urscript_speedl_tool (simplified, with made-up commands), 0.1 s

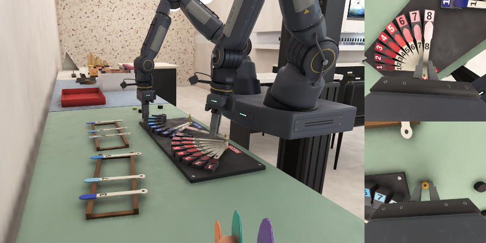R -156 315 1171, 0 100 0, -37 0 93, 18. L 99 261 813, -12 99 5, 40 0 91, 12. Base. Camera 330, 0 27 96, 100 -1 0

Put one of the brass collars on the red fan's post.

right: speedl(in_tool([0.000, 0.000, 0.000, 0.00, 0.00, 0.00]), a=5)
right: rq_move(255)
left: speedl(in_tool([-0.002, 0.001, 0.024, 0.04, -0.12, 0.02]), a=5)
left: rq_move(255)
set_base([0.000, 0.000, 0.00])
